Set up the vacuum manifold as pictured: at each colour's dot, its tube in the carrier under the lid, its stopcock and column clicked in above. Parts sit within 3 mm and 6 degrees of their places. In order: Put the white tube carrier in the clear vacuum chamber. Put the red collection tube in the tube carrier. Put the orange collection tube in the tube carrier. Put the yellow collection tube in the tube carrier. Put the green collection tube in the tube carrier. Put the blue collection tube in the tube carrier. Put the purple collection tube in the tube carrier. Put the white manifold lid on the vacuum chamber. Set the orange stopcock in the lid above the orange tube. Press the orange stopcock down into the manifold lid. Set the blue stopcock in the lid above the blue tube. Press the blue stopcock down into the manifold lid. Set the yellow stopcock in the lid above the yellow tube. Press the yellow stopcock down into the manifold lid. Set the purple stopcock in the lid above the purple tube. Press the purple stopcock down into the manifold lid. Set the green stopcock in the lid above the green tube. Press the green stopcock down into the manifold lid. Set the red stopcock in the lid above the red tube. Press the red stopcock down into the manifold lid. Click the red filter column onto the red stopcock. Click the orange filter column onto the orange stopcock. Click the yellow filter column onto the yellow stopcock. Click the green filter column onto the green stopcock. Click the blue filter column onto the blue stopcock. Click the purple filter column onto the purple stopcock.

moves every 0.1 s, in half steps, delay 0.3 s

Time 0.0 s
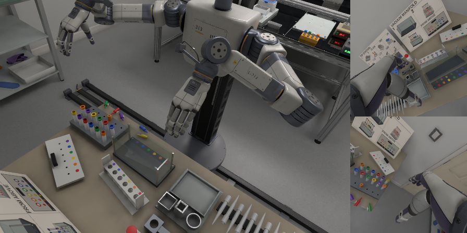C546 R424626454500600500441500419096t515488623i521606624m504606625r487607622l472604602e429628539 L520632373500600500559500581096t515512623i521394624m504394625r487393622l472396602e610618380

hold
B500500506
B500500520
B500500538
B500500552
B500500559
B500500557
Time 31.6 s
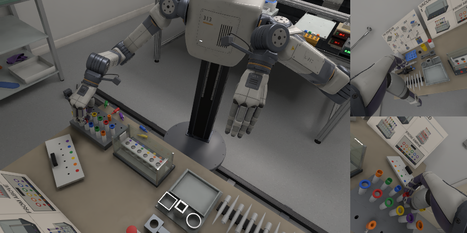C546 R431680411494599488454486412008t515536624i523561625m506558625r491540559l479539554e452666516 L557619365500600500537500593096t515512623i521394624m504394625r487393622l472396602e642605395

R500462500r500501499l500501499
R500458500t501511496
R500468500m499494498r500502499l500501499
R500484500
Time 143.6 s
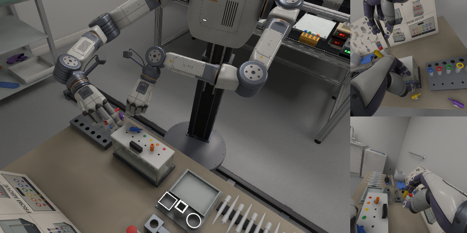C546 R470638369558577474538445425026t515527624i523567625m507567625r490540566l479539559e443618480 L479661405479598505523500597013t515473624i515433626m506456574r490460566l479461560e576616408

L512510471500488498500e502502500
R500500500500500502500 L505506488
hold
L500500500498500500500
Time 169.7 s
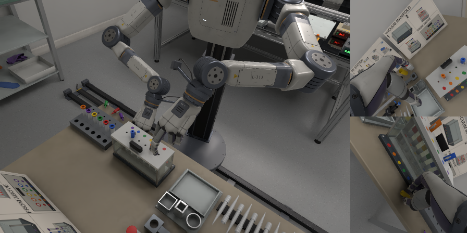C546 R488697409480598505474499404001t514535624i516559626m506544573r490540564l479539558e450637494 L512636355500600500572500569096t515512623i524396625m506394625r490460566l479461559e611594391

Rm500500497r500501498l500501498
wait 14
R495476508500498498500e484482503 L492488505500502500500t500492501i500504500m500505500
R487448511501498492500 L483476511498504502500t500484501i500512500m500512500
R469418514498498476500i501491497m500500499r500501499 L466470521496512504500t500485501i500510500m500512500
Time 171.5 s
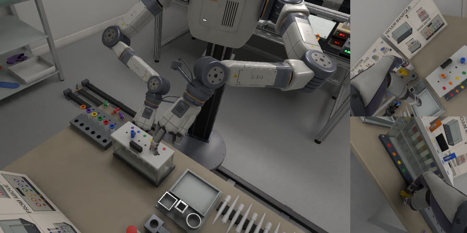C546 R488697409480598505474499404001t514536624i516560626m506544568r490541560l478540554e450637494 L512636355500600500572500569096t515512623i524396625m506394625r490460566l479461559e611594391

R457408517495498457500t502509498i502490497m500500498l500500499 L453474530496520506500t500488500i500507499m500512500
R447400512495496443500t502511497i502489496m500500497r500501498l500501498 L445482536495524508500t500487500i500508499m500512500
R446400504493494439500 L445490536493524509500t500486500i500511500m500512500
R445400491493494437500t501512496m500501498r499501498l500501498 L445496536493524509500t500487500i500511500m500512500
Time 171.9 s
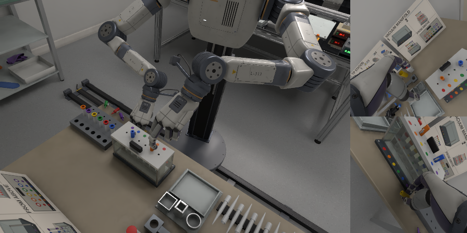C546 R486689411486599505475501403001t515535624i516559626m506544568r490541560l479540554e445632497 L509632357499600499575502567077t515498624i523408626m506404625r490460566l479461559e609592391

R443404481495496437500 L447498534495524510500t500490500i500512500m500512500
R442406467495496437500 L445502534495526510500t500491500i500512500m500512500
R443410455495496437500i501488496m500500498r500500499 L443504533495526510500t500501500m500507500e469506506
R447418441495496437500 L443506535495526510500t501497499i500502499m500502499r500500499
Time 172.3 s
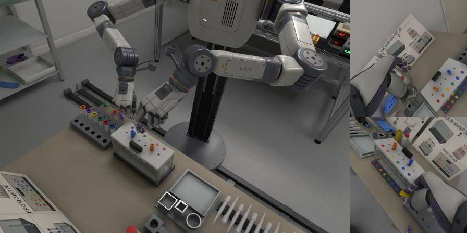C546 R477669412525597500479506402001t515535625i516558625m507544565r490542558l478541552e433616511 L498629364493600495584509553050t515483625i523418626m506419625r490460566l479461559e604594392

R454432428495496437500 L445508534497524510500t500497500i500504500m500503500r500501500
R467458413497496438500t501508498i501491498r500501499 L447514534497524510500t500496500i500502500m500502500r500500499
R482484404497496444500t501505499i501494499m500500501r500501500 L447516532497524512500t500494499i500504500m500504500r500500498l500499498
R499508418499498462500t501506499i501494498m500500502r500500501l501500501 L447522530497524512500t500499500i500501500m500501500r500499500l500499500
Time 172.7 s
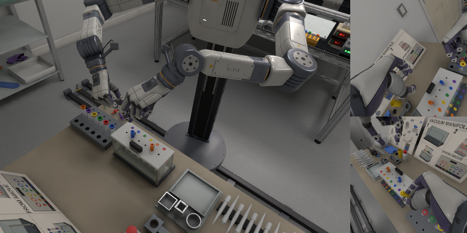C546 R467651404563578498485510402001t515536624i516558625m507545563r490543557l478542551e431611511 L487629372486599494592516537034t515478624i523429625m506429625r490460566l479461559e598595393

R507520442499500482500t501508498i501492497 L452526528499522510500t500495499i500503499m500502499r500499500l500500499
R508516471t501509497 L462526525500514506500t500499500i500501500m500501500r500500501l500501501
Rt501506498i501494498 L474524518t500502500i500500501m500500501
R500500500m500499501r500499501l500499501 L487516509498502502500t500503501i500499501m500499501r500501501
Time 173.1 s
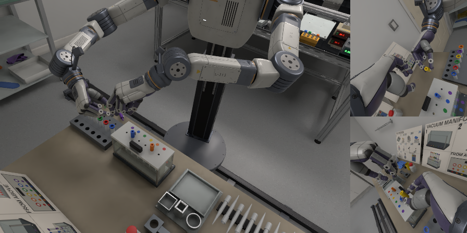C546 R463645387587550499492512401002t515535625i516558626m507545564r490543557l478542552e438620492 L476633378478597495595523520025t515472624i523432625m506433625r490460565l479460558e591599396

Rm500499502
hold
hold
hold
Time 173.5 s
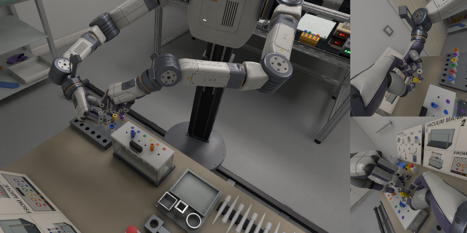C546 R464647383588548499492512401002t515535625i516558626m507545565r490542558l479541552e441621488 L469637382475597496596526514025t515473624i524433626m506433626r490460566l478461559e586603398

L500512504498498500500t500494500i500506500m500506500
L498526506496498500500
L496532506t500494500i500507500m500506500
L494526502t500495500i500507500m500506500
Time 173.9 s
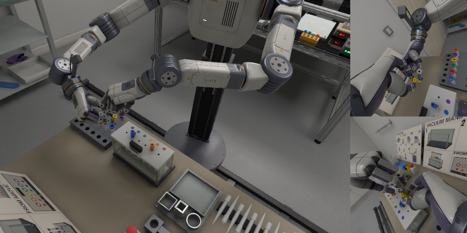C546 R465647383588548499492512401002t515535625i516558626m507544566r490542559l478540553e441621488 L470638382474597496596526514026t515473625i523433626m506432626r490460566l478461559e586603398

Lt500495500i500507500m500506500e496500502
L498506502t500495500i500507500m500506500
Rt501507498r500500501l501500501 Lt500500499i500501499m500506500
Rt501509498i501493498l501500500 Lt500495498i499505498m500502498
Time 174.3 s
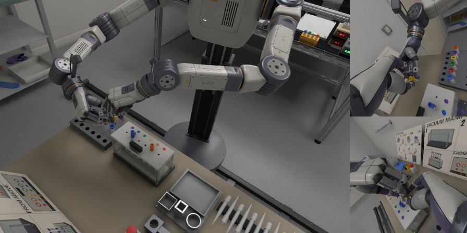C546 R464647383588548499492512401002t515535625i516558626m507544566r490542559l478540553e441621488 L469643383475597494596526514012t515467625i524440626m506440626r490460566l478461559e586605399

Rt501510497i501492497m500501499r500500499 Lt501490496i499507497m500503497r500499498l500499499
Rt502511497i502491497m500501498r500501498l500501498 Lt501485495i499509497m500504497r500500497l501500497
Rt502512496i502490496r500501497 Lt501486496i498509497r500500497l501499497
Rt503513496i502489496m500500498 Lm499505498r500500497
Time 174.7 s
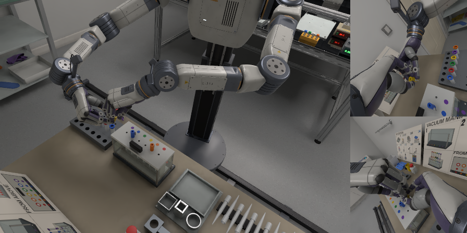C546 R465647383588548499492512401002t514534625i516558626m507544566r490542559l479540554e441621488 L469643383474596494595526514008t515467625i524443626m506444626r490460566l478461559e586605399

Lt501488497r500500497l501499498
Rl500500499 Lr500500497l500500498
Rm500500499 Lr500500497l500500498
Lr500500497l500500498
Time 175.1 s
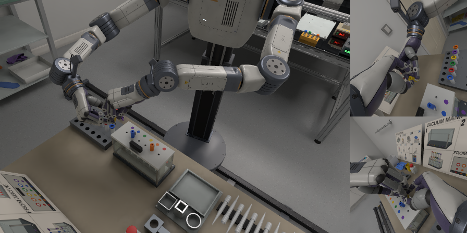C546 R465647383588548499492512401002t514535625i516558625m507545564r490543557l478541552e441621488 L469643383474596494595526514005t515464624i524443626m507444625r490460563l479460556e586605399

Lt502489496l500499498
Rt501506498i500495498 Lr500499498l500499498
Rt501500500i500499500
Rt500498500i500502500 Ll500499499
Rt500496500i500504500 Li498510496r499499499l500499499
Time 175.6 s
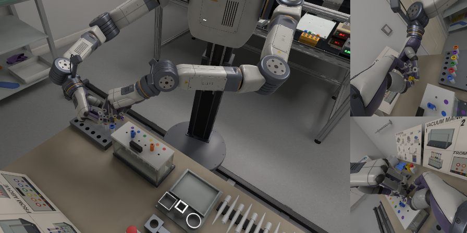C546 R465647383588548499492512401002t514535625i516558625m507545563r490543556l478541551e441621488 L469643383474596494595526514005t515463624i524443626m506444625r490460558l479460553e586605399

Rt501493500i500508500m500500502r500499502l500499501
Ri499507500m500497504r500499504l500499503 Lr500499499
Rm500499507l501497504
Rt501499500i500501500m499500506r500499506l501499506 Lt501492498i499507498m500503499r500498499
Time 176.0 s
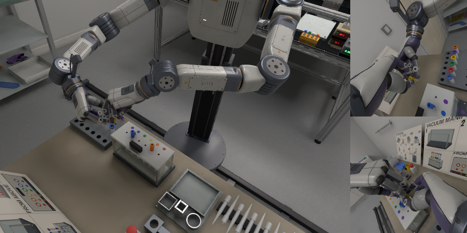C546 R464647383588548499492512401006t513532625i516560625m507545563r490543556l478541551e441621488 L469643383474597494595526514005t515463624i524443626m506444625r490459557l478459551e586605399

Rt501501500m499502505l500500504
Ri500499500m500501504r500499505l500500502
Rm500500502r500500502l500500502
Rm500500502r500500502
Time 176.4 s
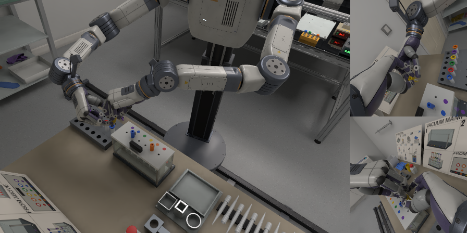C546 R464647383588548499492512401014t515526625i515567625m506543570r490541562l479539556e441621488 L469643383475597494596526514005t515464624i524444626m506444625r490457556l478458551e586605399

hold
R496498500m500500502l501500501 L504496498
R478492504 L519480493498500496500
R461486509500496500500 L539466485497502492500
R460498529499478510500 L566488479493506483500
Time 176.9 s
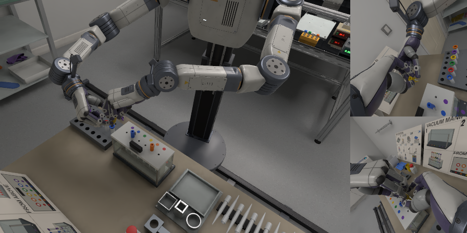C546 R464647383588548499492512401013t515527625i515566625m506544573r490541566l478539559e441621488 L469643383475597494596526514005t515464624i525444626m506444625r490457556l478458551e586605399

R472514546496458520500e496472476 L584526479490510475500t501490497i498507497m500504498
R488528551494446528500 L588562479488510469500t501489496i497508497
R498530546492442529500 L576574482488510471500t502487496m500505498
R504534545490438529500 L553574488490508477500t501489496m500504498e520506498
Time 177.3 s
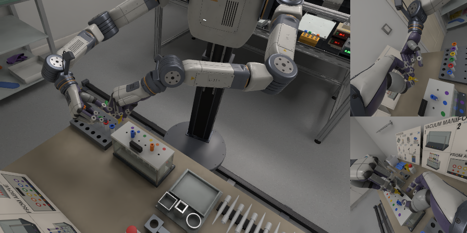C546 R458646386587550503497511401013t515527625i515566625m506544574r490541566l479539559e440619487 L476639380480598492597521512005t515464624i525444626m506444625r490457556l478458551e591602396

R506534545488438527500 L531560492493506485500t501492498i499507498m500503499
R508534547484438527500 L512534497
R508534547480438524500
R510534547478438522500 Lt501491497
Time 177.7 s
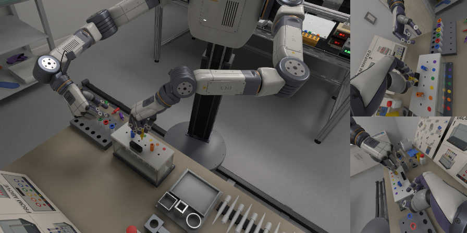C546 R457652397569566531533509406013t515527625i515566625m506544575r490541566l479539559e441615480 L492653376497599484600503504005t516464624i524444626m506444625r490457556l478458551e598603395

R512536547476440518500
R512536549475440516500 L500500500
R512538549473440514500e490508527
R510538551471438512500e488506529
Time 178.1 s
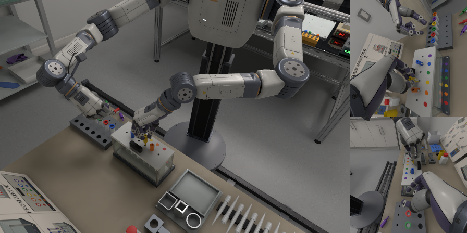C546 R457660407539581544568507427013t515527625i515566625m506544575r490541566l479539559e442614478 L493657376500599483600500503005t515464624i525445626m506444625r490457556l478458551e598604395

R510538549471440508500e487508533
R510540549472440504500
R510542549470440500500
R508542549470440498500
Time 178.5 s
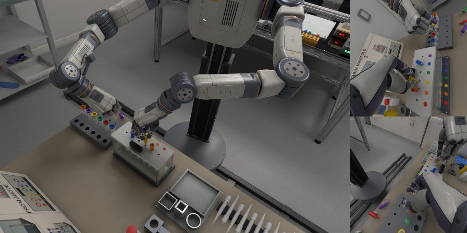C546 R459668416512591539592505461013t515527625i515566625m506544575r490541566l479539559e440616483 L493657376500599483600500503005t515464624i525445626m506444625r490457556l478458551e598604395

R506544549470440494500
R506546549471440492500
R506548547473442490500
R507550539481458490500
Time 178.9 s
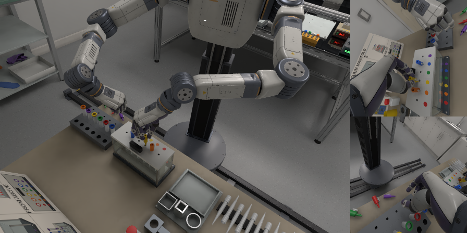C546 R460676425498598520600502501013t515527625i515566625m506544575r490541566l479539559e438619491 L493657376500599483600501503005t515464624i525445626m506444625r490457556l478458551e598604395

R504548526491476493500
R501532514
hold
hold
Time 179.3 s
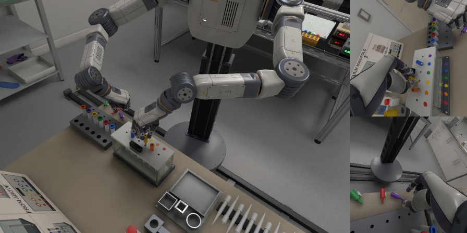C546 R462686434499600501593500537013t515527625i515566625m506544575r490541566l479539559e437622498 L493657376500599483600501503005t515464624i525445626m506444625r490457556l478458551e598604395

hold
L502500498506506500500
L502500496514516503500
L503502492519520508500
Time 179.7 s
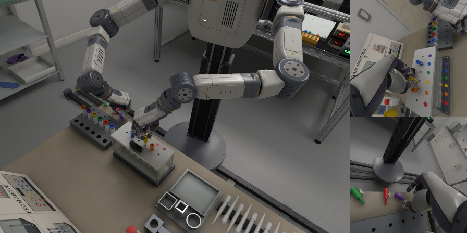C546 R462690435501600500591499541013t515527625i515566625m506544575r490541566l479539559e438623499 L493657376500599483600500503005t515464624i525445626m506444625r490457556l478458551e598604395

L501504492517518507500
L500508496512510505500i497508497
L500510500
L500510500
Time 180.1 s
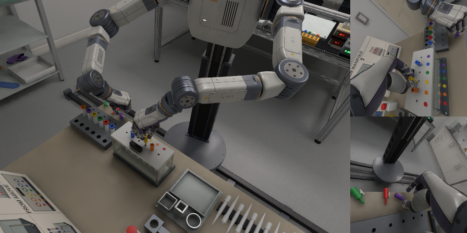C546 R462690435501600500591499541013t515527625i515566625m506544575r490541566l479539559e438623499 L494657376497600491600503495005t515464624i525445626m506444625r490457556l478458551e598605395

L500512500
L500512500
L500512500
L500512500
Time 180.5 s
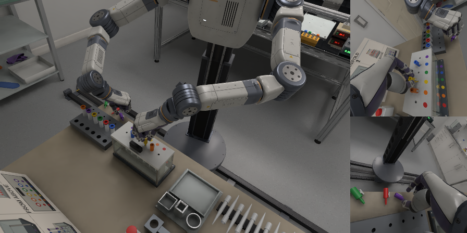C546 R462690435501600500591499541013t515527625i515566625m506544575r490541566l479539559e438623499 L494659375495600496599505491005t515464624i523444626m506444625r490457556l478458551e598608396

L500512500
L500510500
hold
Lt500491497i499507497
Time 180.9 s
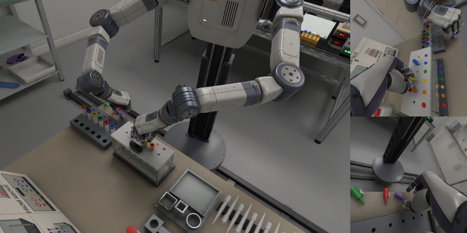C546 R462690435501600500591499541013t515527625i515566625m506544575r490541566l479539559e438623499 L494662375494600496599505491005t515464624i523444626m506444625r490457556l478458551e598609397

hold
hold
Lt500496499i499503499m500501499
Lt501500500i499500500m500501500
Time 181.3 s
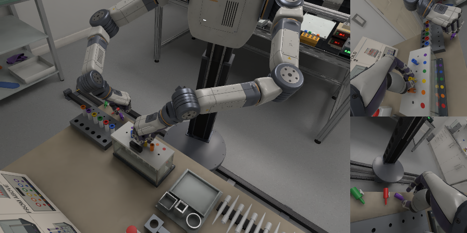C546 R462690435501600500591499541013t515527625i515566625m506544575r490541566l479539559e438623499 L494663375494600496599505491005t515464624i523445626m506444625r490457556l478458551e597610397

L502500502t500502500i499498500m500498500
L502496502t500504500i500496500m500496500
L502484502t500505500i500496500m500495500
L498474502t500503500m500496500
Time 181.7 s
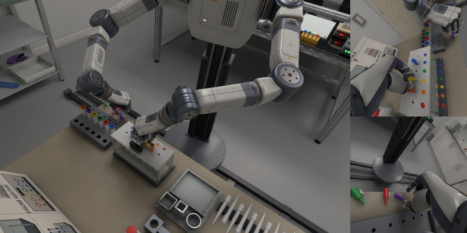C546 R462690435501600500591499541013t515527625i515566625m506544575r490541566l479539559e438623499 L494663375495600496599505491006t515465624i524444626m506444625r490457556l478458551e598610397

L486478503t500501500i500496500m500497500r500501502l500501501
L474492504500502500500t500499500i500498500r500504504l501503503
L476502502r500501505l500501504
L486510501i500500499r500501503l500501503
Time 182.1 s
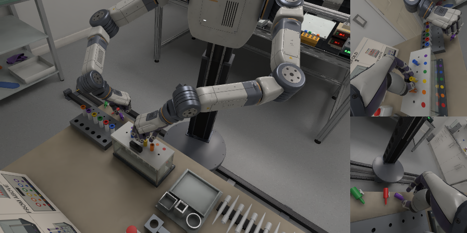C546 R462690435501600500591499541013t515527625i515566625m506544575r490541566l479539559e438623499 L494660375495600496599505491015t515470624i523439626m506439625r490457556l478458551e598608396

L500516498r500499504l500499504e498502502
R502500500 L510522497l501501504e506504500
L512528495t499500500r500500503l501501504
L510532495r500500502l500500502
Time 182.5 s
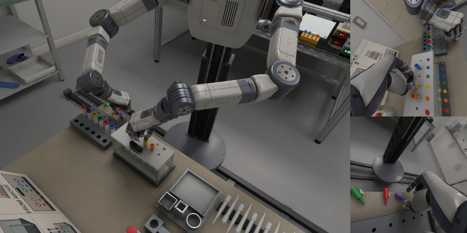C546 R462690435501600500591499541013t515527625i515566625m506544575r490541566l479539559e438623499 L490659376495600496599505490016t516469624i523437626m506438625r490459561l478460555e594608397

L506532495t499504501l500500501
L502530494t498506502r500501501
L496516498t498508503r500501501
L490504499t497509503
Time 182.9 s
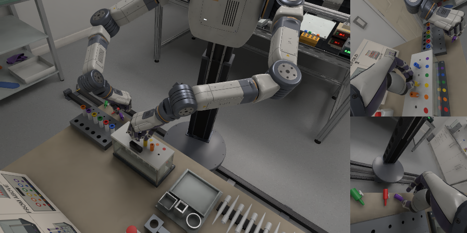C546 R462690436500600500591500541013t515527625i515566625m506544575r490541566l479539559e438623499 L491660376494600496599506490012t516464623i523437625m506438625r490459564l479461559e595608397

L490498499t497509503
L494494500t498508502
L500494500
Lt499502500
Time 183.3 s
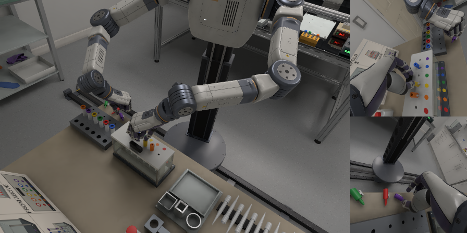C546 R462690436500600500591500541013t515527625i515566625m506544575r490541566l479539559e438623499 L490660376495600496599505490014t515467624i523437625m506438625r490460565l478461559e594608397

Lt501497499
Lt501495499
L498500500t501496499
Lr500500501
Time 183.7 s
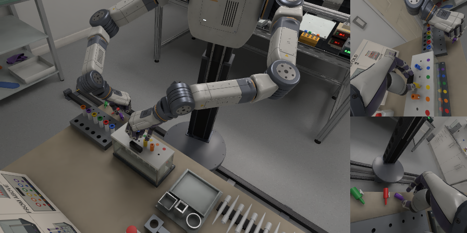C546 R462690435501600500591499541013t515527625i515566625m506544575r490541566l479539559e438623499 L490659376495600496599505490021t514474626i523437625m506438625r490460565l478461559e594607397

R500502500
R500516502
R500528504500500502500
R500532504
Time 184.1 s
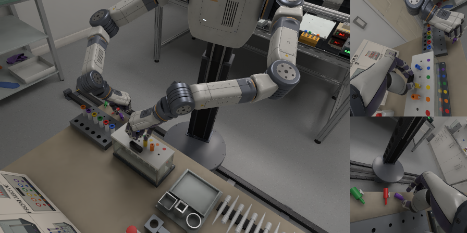C546 R462690435501600500591499541013t515527625i515566625m506544575r490541566l479539559e438623499 L490659376495600496599505490017t515469625i523437625m506438625r490460566l478461559e594607397

R498526502
R500520500
R500518500
R500512500
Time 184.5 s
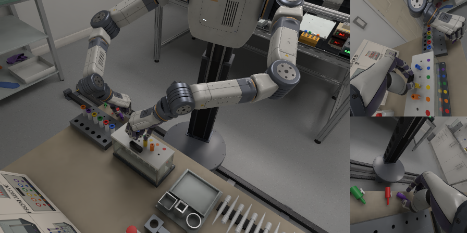C546 R462694436500600500591500541013t515527625i515566625m506544575r490541566l479539559e439624499 L490659376495600496599505490016t515469624i523437625m506438625r490460566l478461559e594607397

hold
hold
Rt500506500i500495500
hold
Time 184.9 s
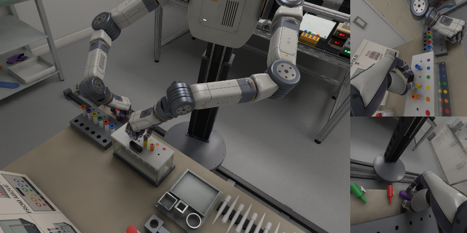C546 R462697436500600500591500541013t515527625i515566625m506544575r490541566l479539559e440626498 L490659376494600496599505490016t515469624i523437625m506438625r490460566l478461559e594607397

Rt500506500
R500504500t500506500i501493500
Rt500505500i501493500
Rt500506499i501492499
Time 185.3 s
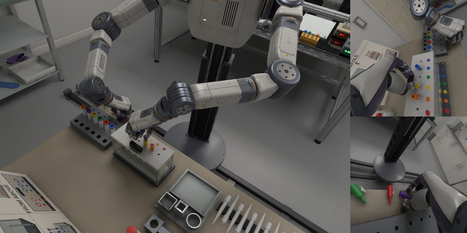C546 R462697436500600500591500541007t515532625i515565626m506544575r490541566l479539559e440626498 L490659376494600496599505490016t515469624i523437625m506438625r490460566l478461559e594607397

Rt500504499
Rt500508497i501489496m500500498r500500498l500500499
Rt500509497i501489496m500500497r500500497l500500497
Rt500508497i501491497m500500497
